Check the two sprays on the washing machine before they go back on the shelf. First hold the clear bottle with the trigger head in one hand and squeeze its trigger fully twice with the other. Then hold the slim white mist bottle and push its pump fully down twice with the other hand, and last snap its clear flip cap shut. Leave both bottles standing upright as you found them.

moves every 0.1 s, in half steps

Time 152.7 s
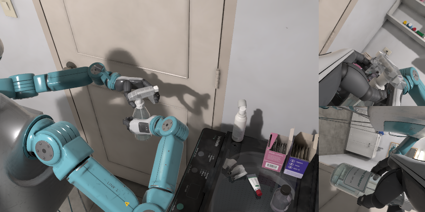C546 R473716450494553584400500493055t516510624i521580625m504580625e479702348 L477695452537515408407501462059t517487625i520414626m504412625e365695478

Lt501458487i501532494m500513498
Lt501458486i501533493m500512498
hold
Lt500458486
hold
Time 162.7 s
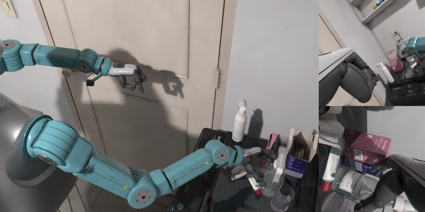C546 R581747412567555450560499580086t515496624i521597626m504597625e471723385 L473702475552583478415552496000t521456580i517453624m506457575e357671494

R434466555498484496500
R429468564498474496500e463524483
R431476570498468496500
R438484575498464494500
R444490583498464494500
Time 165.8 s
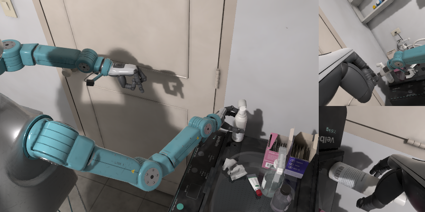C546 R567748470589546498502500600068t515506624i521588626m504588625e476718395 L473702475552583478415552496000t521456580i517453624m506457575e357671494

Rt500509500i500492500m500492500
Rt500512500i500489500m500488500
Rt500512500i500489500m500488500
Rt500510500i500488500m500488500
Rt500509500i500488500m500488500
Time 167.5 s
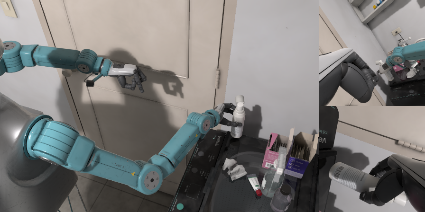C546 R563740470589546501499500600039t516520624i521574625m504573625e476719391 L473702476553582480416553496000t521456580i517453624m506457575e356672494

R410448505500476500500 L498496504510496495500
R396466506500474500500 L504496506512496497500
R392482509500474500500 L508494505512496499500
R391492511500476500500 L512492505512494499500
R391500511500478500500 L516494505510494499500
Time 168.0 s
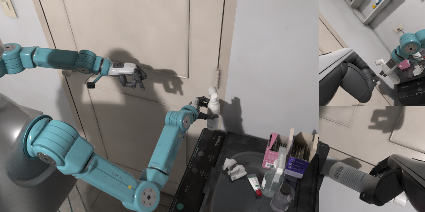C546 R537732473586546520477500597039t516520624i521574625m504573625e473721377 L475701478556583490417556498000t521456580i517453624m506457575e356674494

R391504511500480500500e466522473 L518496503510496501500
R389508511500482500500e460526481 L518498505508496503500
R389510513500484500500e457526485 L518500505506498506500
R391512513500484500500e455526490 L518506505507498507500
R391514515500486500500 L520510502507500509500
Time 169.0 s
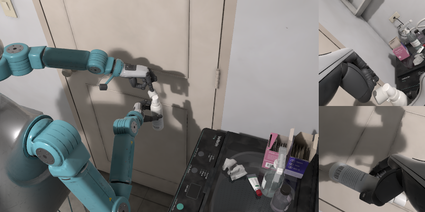C546 R483738480579546541453500589039t516520624i521574625m504573625e450734372 L482706479546589499411546501000t521456580i517453624m506457575e367670486

hold
hold
hold
L496520496
L492540497
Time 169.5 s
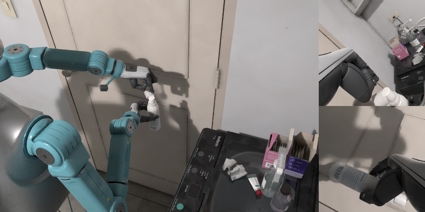C546 R481738480578546541453500588039t516520624i521574625m504573625e448734372 L482708479546589499411546501000t521456580i517453624m506457575e367671486

L492544501
L492536505
R500498500 L492530505e492532499
L490530503e492530501
L490532503e492524501
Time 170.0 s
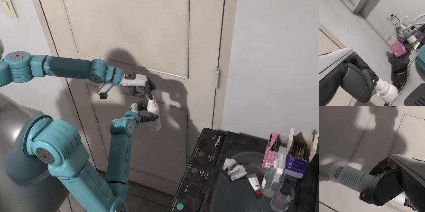C546 R481739480578547541453501588039t516520624i521574625m505573625e448734372 L480717479546589499411546501000t521456580i517452625m506457575e365678486

L490534503e494520500
L492528503e496516498
Rt500541484i499471491 Le500510498
hold
hold
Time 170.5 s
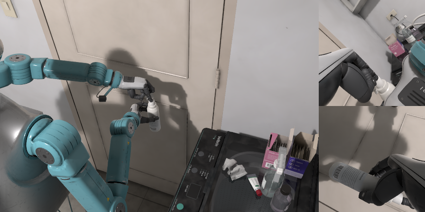C546 R481740480578547541453501588039t518520624i522575626m505573625e448734372 L479719479547588499412547501000t521456580i517449625m506457575e364681486

Li501503499
Rt501541484 L498510504i501504499
L502494504
L506482504i500504499
L508474503i500505498
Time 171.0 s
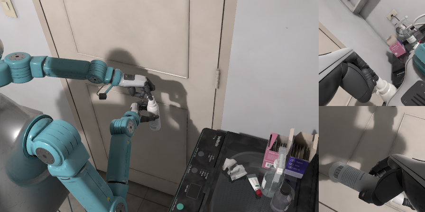C546 R481738481579546542453500588039t518520624i522574626m505573625e448734372 L480716480546589499411546501000t521456580i517451625m506457575e365678486

L508478501
L504488500
Li500499500
hold
Li500499501
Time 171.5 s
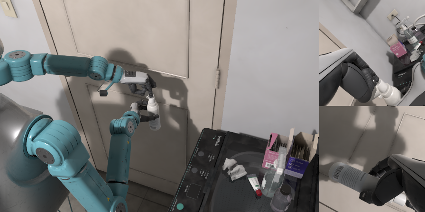C546 R481738480578546541453500588039t517520624i522574626m505573625e448734372 L481713480546589499411546501000t521456580i518454623m506457575e366676486

hold
Li500501500
R500502500t504541484 Li500499500
R498502500
hold
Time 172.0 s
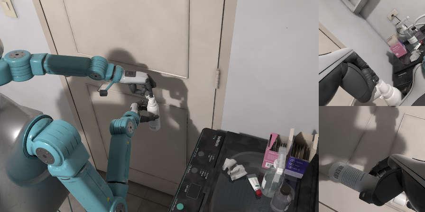C546 R481738480578546541453500588039t517520624i522574626m505573625e448734372 L481713480546589499411546501000t521456580i518453624m506457575e366676486

Li500501500
R500500500
Li500501500
Li500499500
L498510500
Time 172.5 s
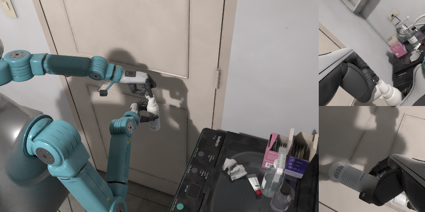C546 R481738481578546541453500588039t517520624i522574626m505573625e448734372 L481713480546589499411546501000t521456580i518454624m506457575e366676486

L496522500
L494528500
L494528500i499498501
L492530503
L490532503i499498501
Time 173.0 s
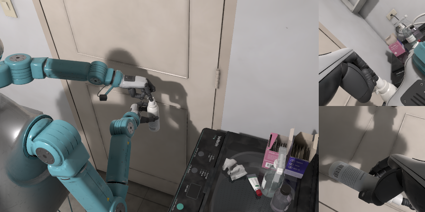C546 R481740480578547541453501588039t519520624i523575626m505573625e448734372 L480719479546589499411546501000t521456580i517450625m506457575e365680486

L492526503
L494520504
Li501504499
hold
Li501505498
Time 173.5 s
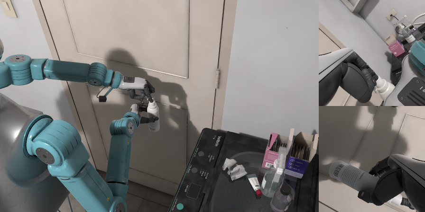C546 R481740480578547541453501588038t520520624i523575626m505573625e448734372 L479720479547588499412547501000t521456580i517449626m506457575e364681486

L500506506
L506488506
L508468503i501507498
L506452504
R503498490 L501452510i500502499
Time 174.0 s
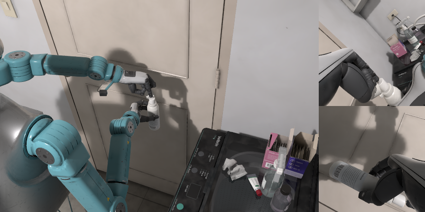C546 R481738481579546541453500588038t519520624i522575626m505573625e448734372 L481712480546589499411546501000t521456580i518455624m506457575e365677486

R508502477 L493464519
R514502469 L488486527i500498501
R515502467 L486504529i500498501e487494513
R510500475t500541484 L490520523
R503500490 L497532508i499498501
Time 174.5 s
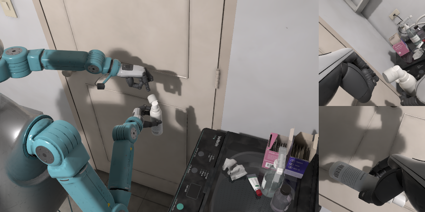C546 R484738474578546541453500588038t518520624i522574626m505573625e450731365 L478712486546589499411546501000t521456580i518453624m506457575e363675489

R496500506 L502528496
R493500515 L505508488
R491498519 L507492483
R490498521 L509488481
R490500521 L509494481
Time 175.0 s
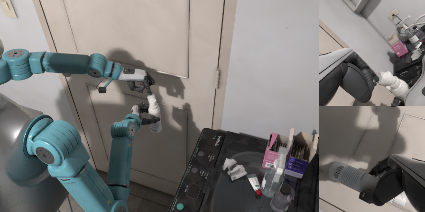C546 R482738478578546541453500588039t517520624i522574626m505573625e449733369 L480713482546589499411546501000t521456580i517453624m506457575e364676487

R491500519 L507502483
R493498515 L507510483
L507514485
R498500502 L505518488
L502520494
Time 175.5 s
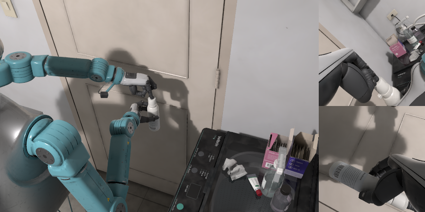C546 R481739480578547541453500588038t519520624i522574626m505573625e448734372 L481715479546589499411546501000t521456580i517453624m506457575e366678485

L500520500
hold
Li500499500
hold
Li500499501
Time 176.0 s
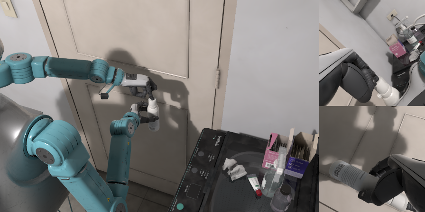C546 R481739480578547541453500588038t520520624i522575626m505573625e448734372 L482716479546589499411546501000t521456580i517453624m506457575e366678485

L498508502
R500492500 L500486506
R506490500498500500500 L501462510
R538492495496502502500e524492504 L499454510500500498500i500503499
R573494490496506502500 L498460506500502494500
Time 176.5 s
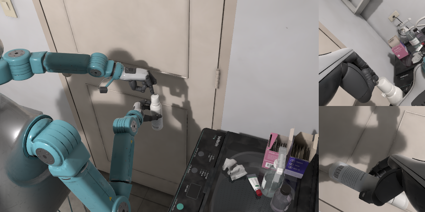C546 R487737480578547540454501589038t517520624i522574626m505573625e451733372 L481709480547588499412547501000t521456580i517452624m506457575e366675486

R597492488498508500500 L494474504501502492500
R605488488500510500500 L492482501501502492500
R609488487500510500500 L488490501499502492500e481500516
R609486487500512500500 L486494501499502492500i500499500
R609488487500514500500 L486498503499502492500
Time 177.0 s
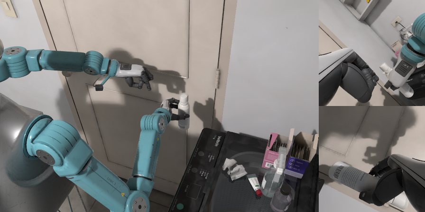C546 R515734476582547533463501593038t517520624i522574626m505573625e466726372 L479705481553585499415553502000t521456580i517453624m506457575e362675489

R607488487500516500500 L486500501i500500501
R607490487500518500500e532480522 L486502503500500496500i500499501
R607492487500520500500e528482528 L486504501
R608498489500520500500e527482534 L488506503498500498500
R608502489500522500500 L490508501498500500500
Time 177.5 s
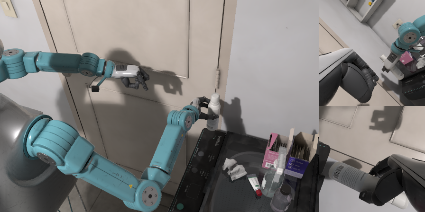C546 R544733473586548518479501598038t517520624i522574626m505573625e475720378 L476706482556583498417556502000t521456580i517452625m506457575e358678492

R606512490500526500500 L494510500498500504500
R602522490500528498500 L498510500500500506500
R584536493500524498500 L504508500500500506500
R562544495500520500500 L506506500500498504500
R536548497498514500500 L506502500500498504500
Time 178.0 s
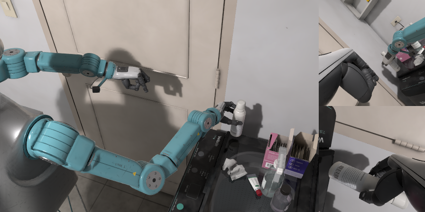C546 R566741470588548500500500600038t517520624i522574626m505573625e478717391 L476708482552585498415552501000t521456580i517452625m506457575e359678491

R516544499 L506502500
R504536502
R502528500 L504500500
R500516500 L502500500
hold
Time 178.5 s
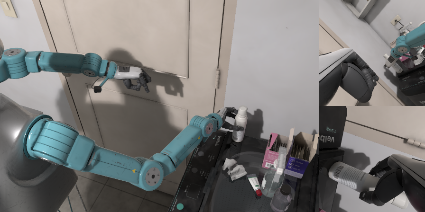C546 R568748470588547498501501600039t516520624i522574626m504573625e477717395 L477708482551586498414551501000t521456580i517452625m506457575e360677490

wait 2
Rt502532490i499478494m500488496
Rt501511498i499492499m500496499
Rt500499500i500501500m500501500
Rt500499500i500501500
Rt500499500i500502500m500502500
Rt500499500i500502500m500502500
Rt500494500i500505500m500505500
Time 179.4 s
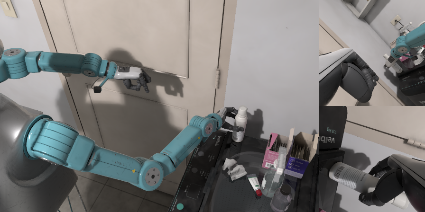C546 R567748470588548498501501600045t516517624i522578626m504577626e477717395 L477709482551586498414551501000t521456580i517452625m506457575e360677491

Rt500489499i500510499m500510499
Rt499486500i500514500m500514500
Ri499510500
Rt499495500i499504500m500505500
hold
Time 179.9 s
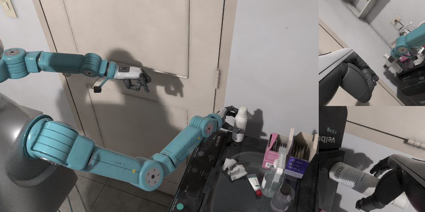C546 R567748470588547498501501600072t515503624i521591626m504590626e477717395 L477708482551586498414551501000t521456580i517452625m506457575e360677491

R498498500
R484492501
R468484501
R450474502
R436466501
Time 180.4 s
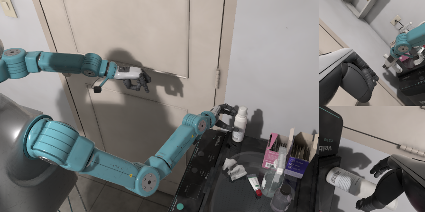C546 R560744470588547498501501600072t515503624i521590626m504590625e474721392 L477709482551586498414551501000t521456580i517452625m506457575e360677491

R422458500e455536486
R416454501500502500500e453534490
R422458502
R440468501
R466484501
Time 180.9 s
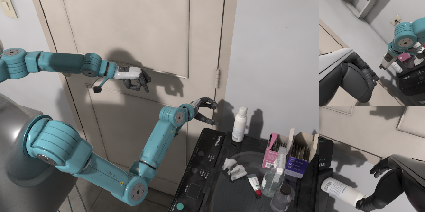C546 R541734470588548498502501600072t515503624i521590626m504590625e464728389 L477708482551586498414551501000t521456580i517452625m506457575e360677491

hold
hold
hold
R500498500
hold
hold
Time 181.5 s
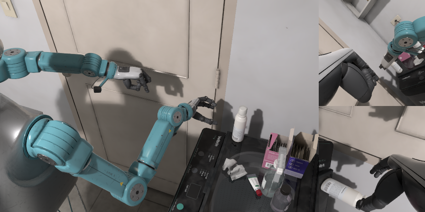C546 R540733470588548498502501600072t515503624i521590626m504590625e463728389 L477708482551586498414551501000t521456580i517452625m506457575e360677491

hold
hold
hold
hold
hold
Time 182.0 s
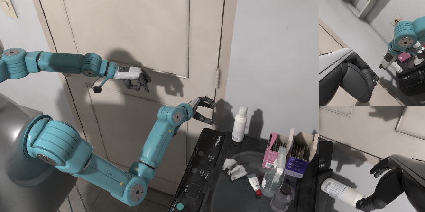C546 R540733470588548498502501600072t515503624i521590626m504590625e463728389 L477708482551586498414551501000t521456580i517452625m506457575e360677491

hold
hold
hold
hold
hold
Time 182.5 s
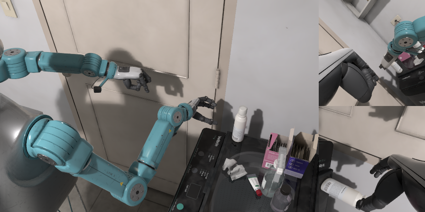C546 R540733470588548498502501600072t515503624i521590626m504590625e463728389 L477708482551586498414551501000t521456580i517452625m506457575e360677491

done
